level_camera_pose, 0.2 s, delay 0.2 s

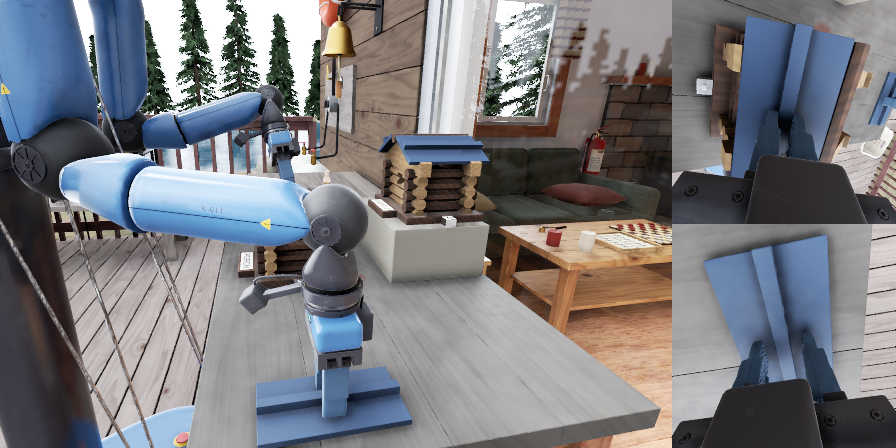R 0 341 375, 0 100 0, 21 0 -98, 37. L -106 195 867, 27 87 -42, 19 -47 -86, 13. Base. Camera 362, 1 31 95, 100 -2 0
R500585344500600500521500402037 L473549467527587458519453414013 B500500500

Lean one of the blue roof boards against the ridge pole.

R500585344500600500521500402001 L473549467527587458519453414035
